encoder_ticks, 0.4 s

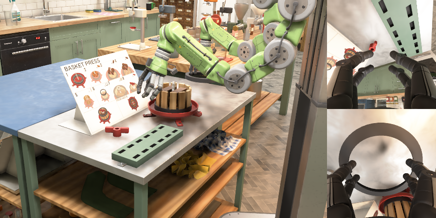R joints 51 -25 68 68 126 148 -67, 330 -459 120, 6 10 -99, -74 67 2, 106, tips 18 -62 147, 18 60 148, -18 59 148, -18 -60 147. L joints -22 11 27 86 110 135 81, 580 84 180, 37 20 -91, -47 88 1, 34, tips 19 25 146, 18 -25 146, -18 -25 147, -18 25 147. Torso joints 780. Base. Camera 456 1428 630, 4 -93 -36, -100 -5 2
2624,1761,2824,2823,3482,3738,1288,106,18,-62,147,18,60,148,-18,59,148,-18,-60,147,1800,2169,2359,3022,3298,3583,2971,34,19,25,146,18,-25,146,-18,-25,147,-18,25,147,780,0,0,2048

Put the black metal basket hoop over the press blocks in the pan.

2469,1769,2879,2812,3481,3767,1568,126,19,-73,144,18,76,142,-18,80,141,-18,-78,142,1800,2175,2339,3035,3300,3582,2972,33,19,24,146,18,-25,146,-18,-25,147,-18,25,147,782,0,0,2048
